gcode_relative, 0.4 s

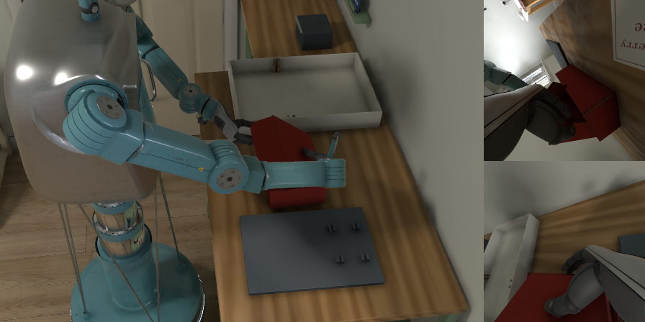R 567 -13 888, -36 86 -36, 72 1 -69, 64, tips 16 7 125, 21 84 125, 4 88 125. L 429 96 899, 98 2 -22, -2 100 1, 16, tips 15 -31 124, 21 -62 125, 4 -62 125. Base. Camera 205 -1073 2049, 10 68 -73, 99 -13 1

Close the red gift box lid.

T1 G91 G1 X0.0 Y0.0 Z0.0 A0.0 B0.0 C0.0 S64.4
T1 M100 (thumb) 0.0 -1.0 0.0
T2 G91 G1 X-62.7 Y-6.4 Z3.5 A-2.4 B12.7 C-1.6 S16.0
